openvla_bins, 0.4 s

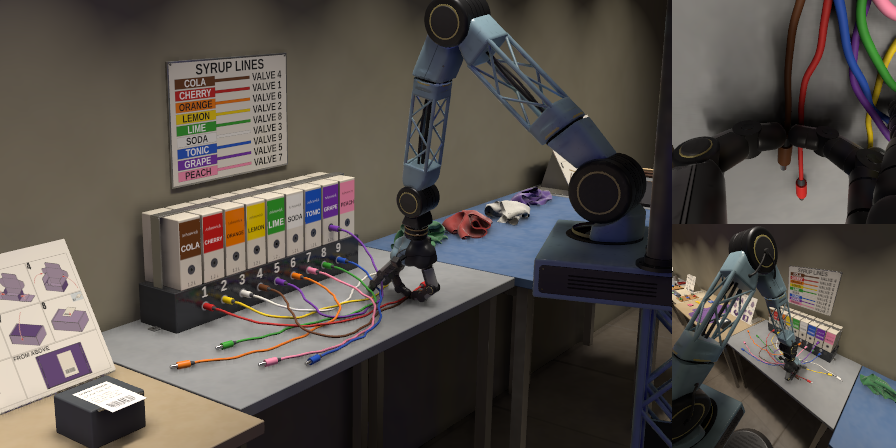R 198 190 2452, -2 92 40, -79 -26 56, 1, tips 0 -10 158, 30 111 168, 0 14 160, -30 108 170. Base. Camera 781, 0 -97 -24

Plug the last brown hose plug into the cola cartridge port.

128 107 122 129 128 129 1 128 128 128 128 128 127 128 128 128 128 132 125 128 128 128
